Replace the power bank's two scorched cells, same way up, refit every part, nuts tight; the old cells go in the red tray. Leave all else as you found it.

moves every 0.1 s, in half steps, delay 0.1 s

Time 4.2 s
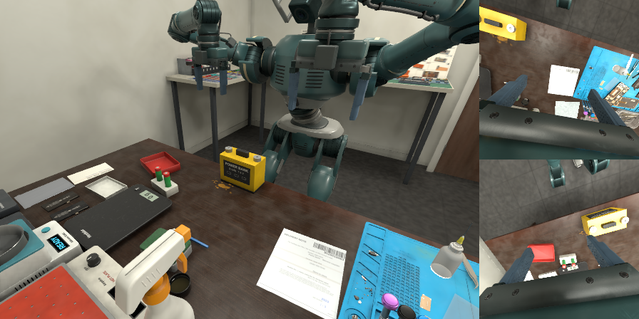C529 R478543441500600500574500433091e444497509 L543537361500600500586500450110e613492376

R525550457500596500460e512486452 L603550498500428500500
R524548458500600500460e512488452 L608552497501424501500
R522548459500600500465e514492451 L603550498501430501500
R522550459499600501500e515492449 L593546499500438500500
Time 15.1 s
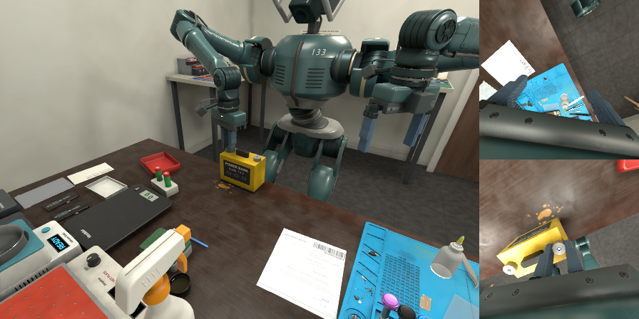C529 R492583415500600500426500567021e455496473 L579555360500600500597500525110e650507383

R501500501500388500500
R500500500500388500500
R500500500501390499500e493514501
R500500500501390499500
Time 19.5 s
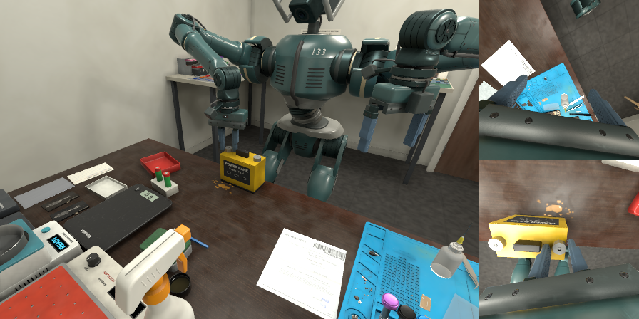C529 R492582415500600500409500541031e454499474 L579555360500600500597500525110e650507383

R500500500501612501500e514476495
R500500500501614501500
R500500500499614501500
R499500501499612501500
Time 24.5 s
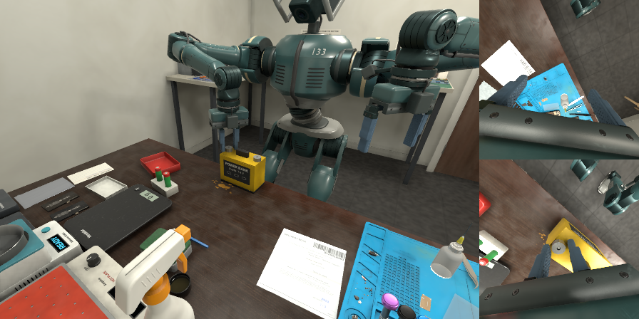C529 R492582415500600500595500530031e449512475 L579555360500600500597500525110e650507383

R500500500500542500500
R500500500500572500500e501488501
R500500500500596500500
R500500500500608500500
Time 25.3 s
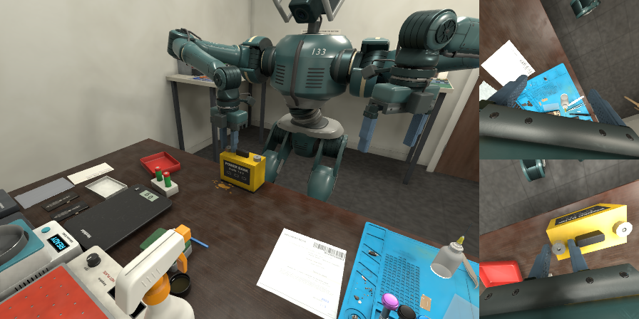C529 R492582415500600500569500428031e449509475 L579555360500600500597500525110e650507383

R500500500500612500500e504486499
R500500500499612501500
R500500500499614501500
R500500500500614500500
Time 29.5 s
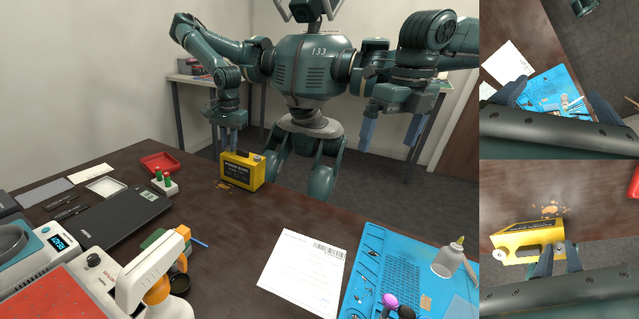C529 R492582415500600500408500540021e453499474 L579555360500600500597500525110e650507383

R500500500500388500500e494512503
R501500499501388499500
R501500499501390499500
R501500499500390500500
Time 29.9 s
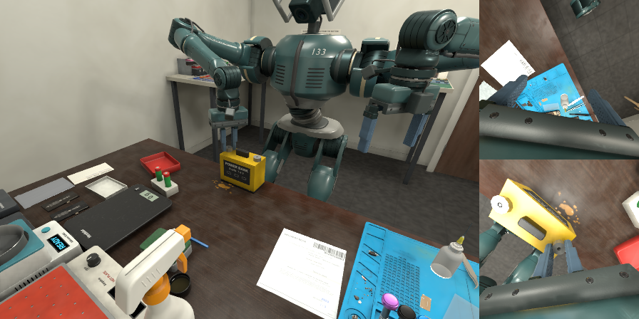C529 R492582415500600500409500459021e452503474 L579555360500600500597500525110e650507383

R501500499500390500500
R501500499501390499500e496510501
R501500499501390499500
R501500499501388499500
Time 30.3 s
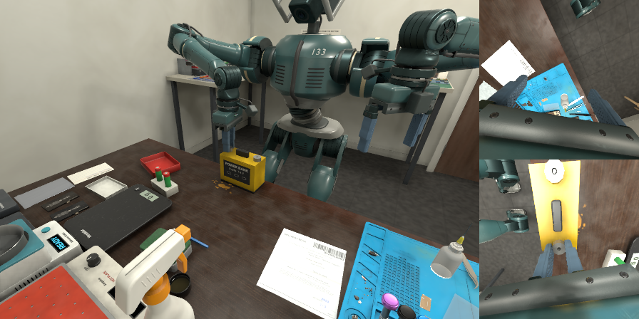C529 R492582415500600500467500406021e451506474 L579555360500600500597500525110e650507383

R501500499501388499500e496510501
R501500499501390499500
R501500499501390499500
R501500499501390499500
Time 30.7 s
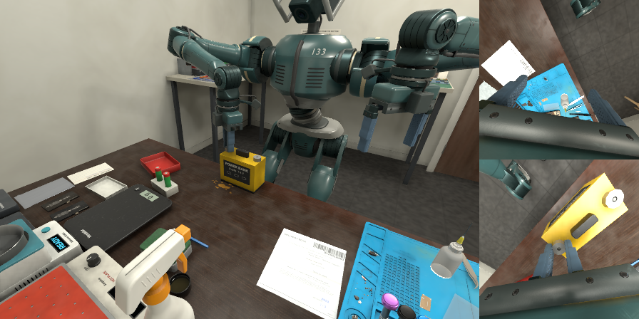C529 R492582415500600500547500412021e450508475 L579555360500600500597500525110e650507383

R501500499500388500500e497504503
R503500500500388500500
R503500500501400499500
R501500499501416499500
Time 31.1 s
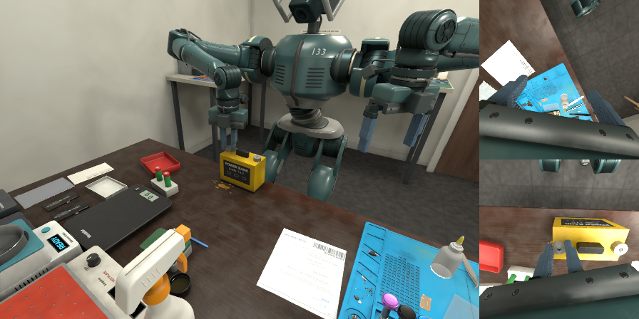C529 R492582415499600500597500475021e449510475 L579555360500600500597500525110e650507383

R500498500500444500500
R500496500500474500500
R500496500
hold
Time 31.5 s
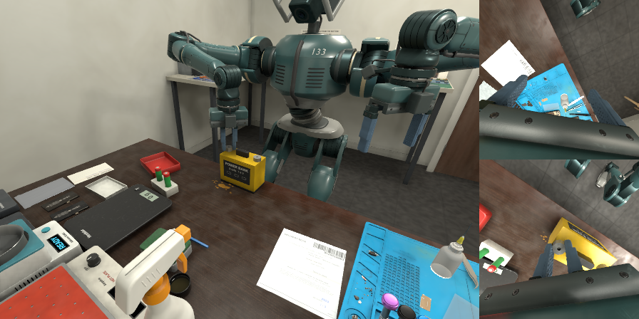C529 R492582415500600500598500518021e449512475 L579555360500600500597500525110e650507383

hold
hold
R499482501500506500500
R494466503500518500500
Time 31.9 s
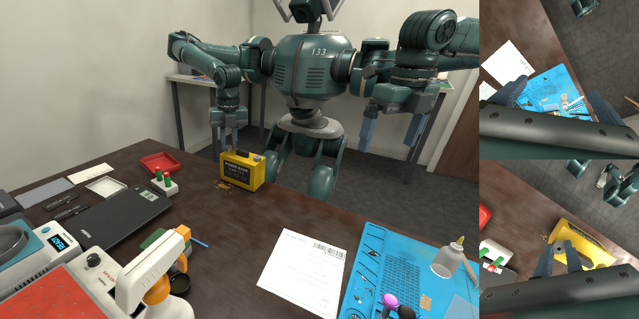C529 R492581415500600500598500518021e449512475 L579555360500600500597500525110e650507383

R483472508500552500500e495478518
R471490511500586500500e492482524
R466506513500602500500e488494528
R461518515500608500500e488502525
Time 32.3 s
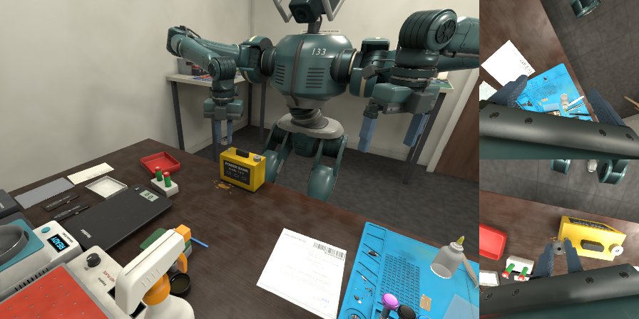C529 R487576417500600500596500472021e448508479 L579555360500600500597500525110e650507383

R457528516500610500500e485504531
R456534517500610500500
R453538517499612501500
R451542519499612501500
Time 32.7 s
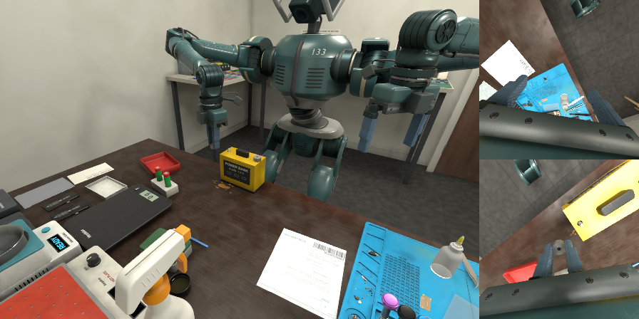C529 R478583420500600500545500411021e445509485 L579555360500600500597500525110e650507383

R454544519500612500500e490512524
R454548519500608500500
R453558517500594500500
R451568519500574500500
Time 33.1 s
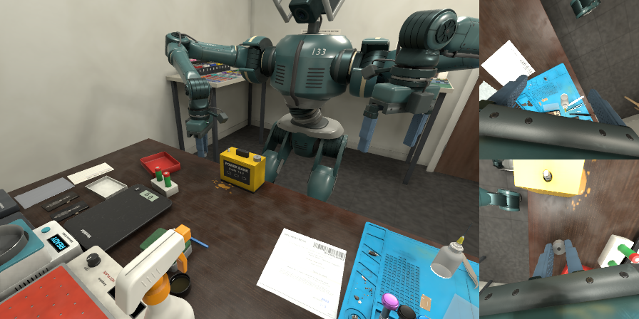C529 R468593424500600500466500406021e442512490 L579555360500600500597500525110e650507383

R463566513500542500500
R480556508
R491540503
R499522501
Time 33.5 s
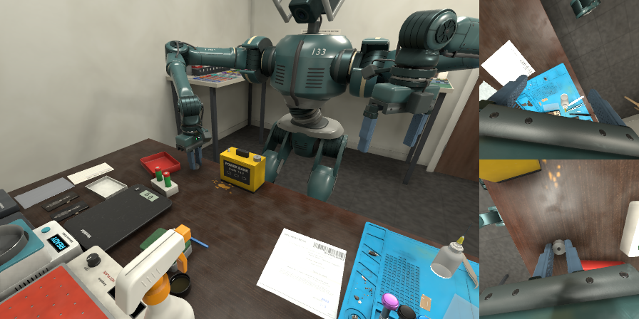C529 R461606427500600500442500418021e441519493 L579555360500600500597500525110e650507383

R500510500
hold
hold
R500500500
hold
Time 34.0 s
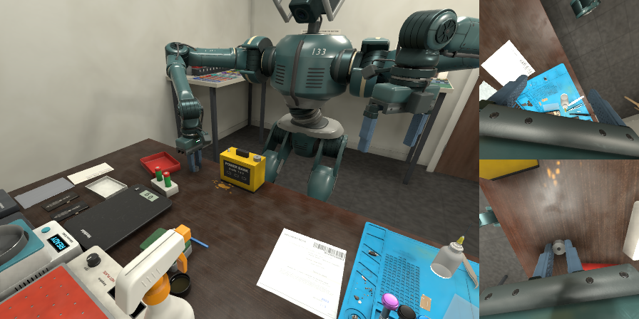C529 R461608427500600500443500418021e441521492 L579555360500600500597500525110e650507383

hold
hold
R500500500500500500510
hold
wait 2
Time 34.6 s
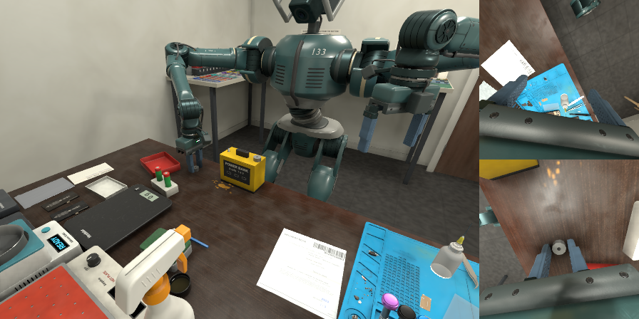C529 R461608427500600500443500418031e441521492 L579555360500600500597500525110e650507383

hold
R500486500
R501468499
R506440497500504500500
R513416493500508500503
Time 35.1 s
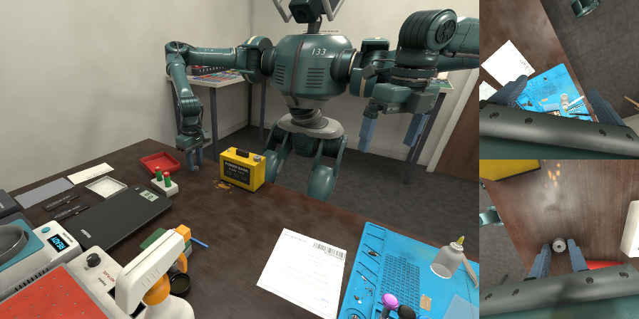C529 R461605427500600500443500418031e441519493 L579555360500600500597500525110e650507383

R530404485500514500500
R547406474500520500500e515450478
R566420465501524501500
R582440458501524501500
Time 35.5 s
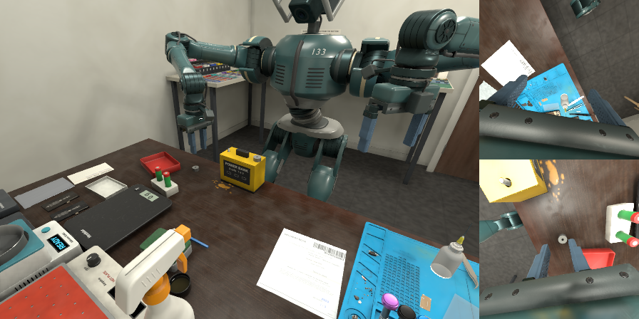C529 R469583423500600499433499426034e443508490 L579555360500600500597500525110e650507383

R593460453500522500500
R597478448500520500500
R600488446500518500500e551484415
R602492447499518499500e556486419
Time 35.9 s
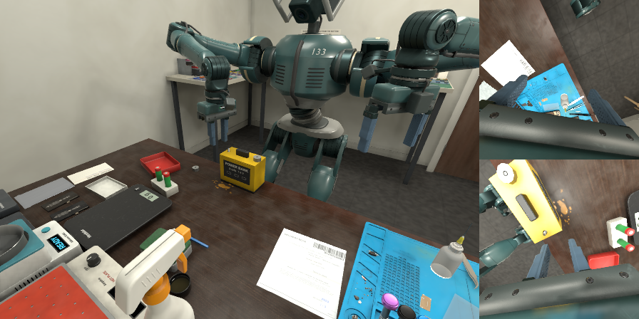C529 R487576414500600500423500436034e450504477 L579555360500600500597500525110e650507383

R594494451499516499500e558490428
R586496457500510500500
R566496465500506500500
R544496477
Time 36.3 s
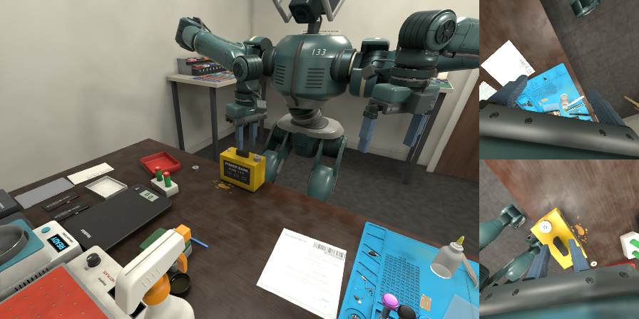C529 R507574403500600500416500445034e462502461 L579555360500600500597500525110e650507383

R523498489
R509500495
hold
hold
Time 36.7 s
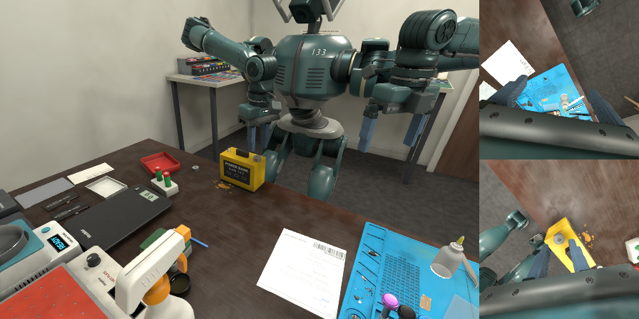C529 R514574400500600500416500446034e467502456 L579555360500600500597500525110e650507383

R500514503
R501528504
R501536501
R500534500
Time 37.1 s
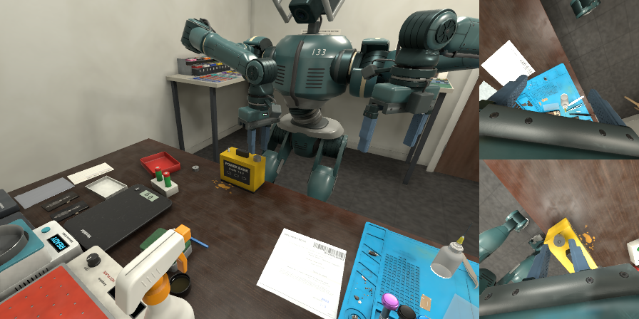C529 R514577400500600500416500446034e467503456 L579555360500600500597500525110e650507383

R500526500
R501518501
hold
R500502500
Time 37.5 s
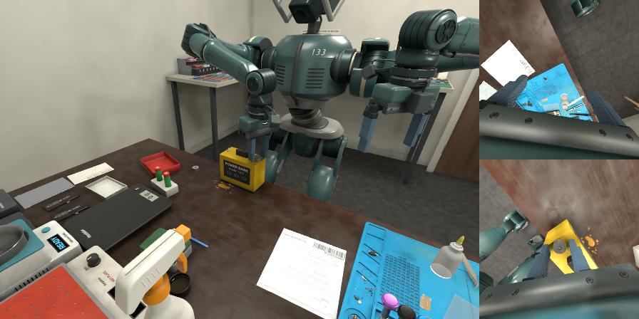C529 R514582400500600500416500446034e467506455 L579555360500600500597500525110e650507383

hold
hold
R499500499
R497500497500500500476
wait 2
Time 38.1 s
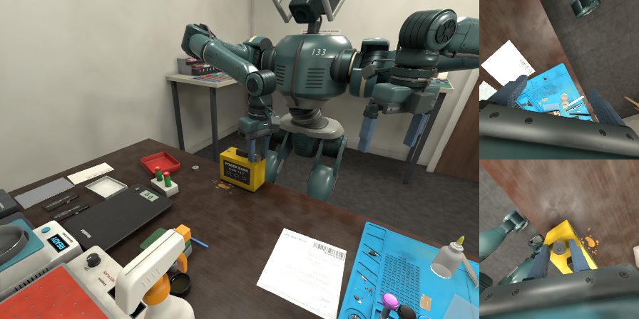C529 R514583400500600500416500446032e467507455 L579555360500600500597500525110e650507383

hold
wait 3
R500504500
R500508500
R500510500500492500500
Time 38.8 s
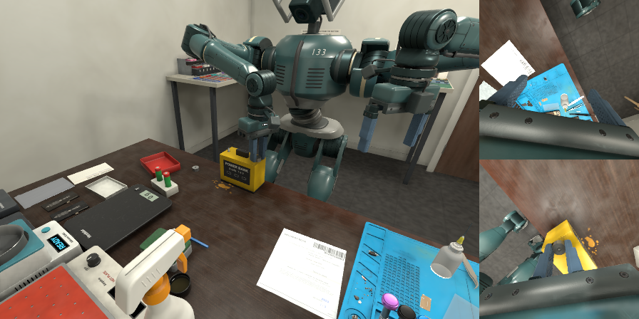C529 R514583400500600500416500446021e467507455 L579555360500600500597500525110e650507383

R500510500500482500500
R499510501500472500500
R499510501500466500500
R500510500500464500500
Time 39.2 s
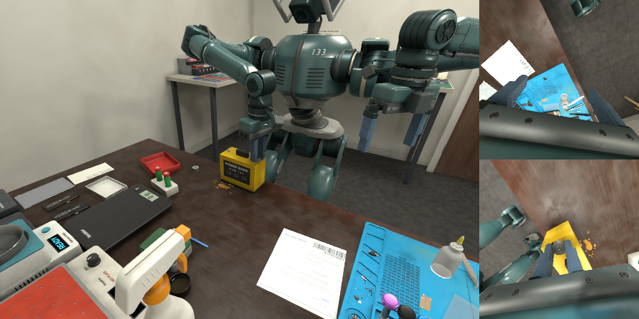C529 R514583400500600500426500432021e466508455 L579555361500600500597500525110e650507383

R500510500500464500500
R500510500500470500500
R499510501500476500500
R499510501500486500500
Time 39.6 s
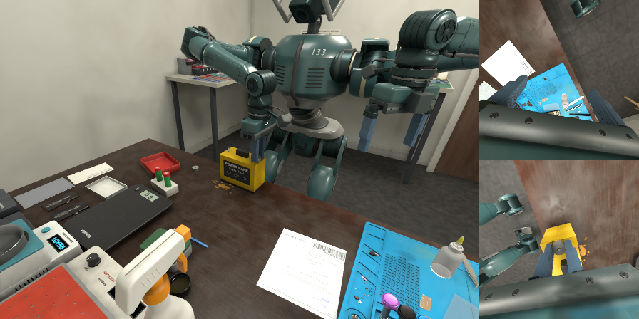C529 R514583400500600500441500419021e466508455 L579555361500600500597500525110e650507383

hold
hold
R499504499500470500500
R499500499500438500500e500500500
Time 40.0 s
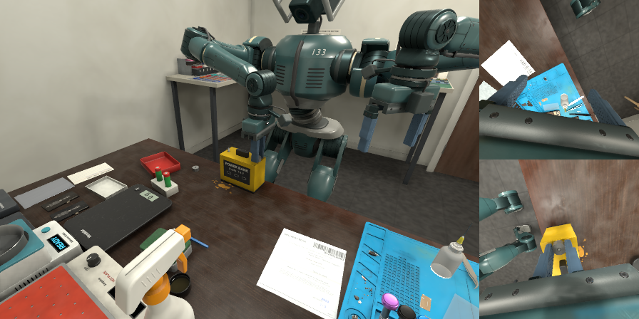C529 R514583400500600500447500415021e466509455 L579555361500600500597500525110e650507383

R500500500500412500500
R500500500500394500500
R499500499500386500500
R499500499500386500500
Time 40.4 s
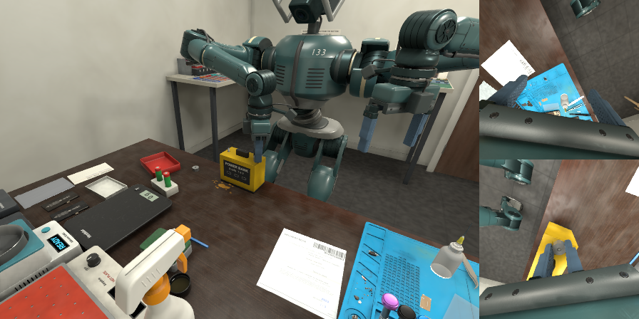C529 R514583400500600500512500401021e465510455 L579555360500600500597500525110e650507383

R499500499500384500500
R499500499500384500500
R499500499500384500500e499508499
R499500499500386500500
